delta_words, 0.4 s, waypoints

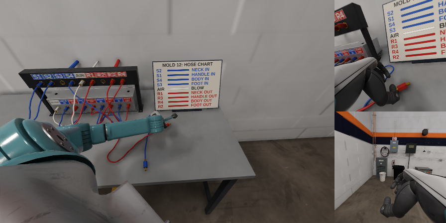R 589 385 -141, 30 71 64, 95 -26 -16, 16, tips 17 25 106, 17 69 108, 6 43 74. L -26 582 550, 36 88 31, 55 7 -83, 13, tips 17 -28 106, 18 -67 108, 6 -43 74. Base. Head 42 42. Camera 1450, 0 67 74, 100 0 0

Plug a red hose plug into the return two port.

R close 1t500499500i500501500m500500500 L right 17 down 50 away 12 ccw 1 open 2t500501500i500499500m500500500 E500500
